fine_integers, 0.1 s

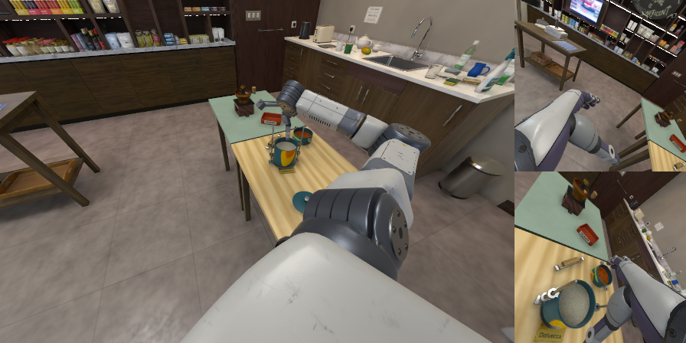R 404 -662 187, -10 -14 -99, 53 -85 7, 96, tips 16 -36 106, 21 130 107, 4 130 108, -12 131 105, -31 125 84. L 608 93 426, 10 -86 -49, -99 -14 4, 96, tips 15 12 123, 21 -106 124, 4 -106 125, -13 -107 122, -28 -104 102. Base. Head -52 45. Camera 101 -63 593, 44 -55 -71, -78 -62 0
40434,-66161,18726,29126,8232,-2053,9600,1552,-3619,10647,2145,12962,10729,407,13029,10829,-1240,13086,10498,-3087,12474,8379,60758,9320,42642,17116,-14576,9593,9600,1503,1196,12309,2112,-10563,12425,396,-10616,12531,-1257,-10692,12153,-2814,-10436,10223,0,0,0,-9007,7936

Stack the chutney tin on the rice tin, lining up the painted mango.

37247,-69482,20905,29732,7907,105,9600,1543,-3642,10621,2137,12957,10735,404,13064,10882,-1254,13116,10478,-3096,12506,8341,60703,9299,42653,17123,-14583,9592,9600,1503,1195,12310,2112,-10563,12425,396,-10616,12531,-1257,-10692,12153,-2815,-10436,10223,4,5,-2,-9007,7936
